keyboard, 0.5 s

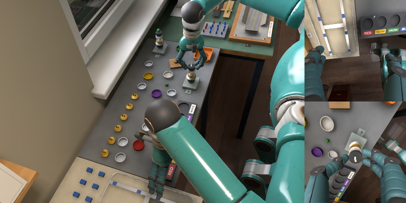R 80 722 772, 0 100 0, 99 0 13, 27, tips 0 -23 145, 12 22 146, -12 22 147. L -24 659 311, 0 100 0, 50 0 86, 126, tips 0 75 145, 12 -74 147, -12 -74 147. Base. Camera 834, -8 77 64, 99 11 0

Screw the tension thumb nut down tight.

R> s1 q31 x20 thumb 0 3 0 index 0 -6 0 middle 0 -4 0
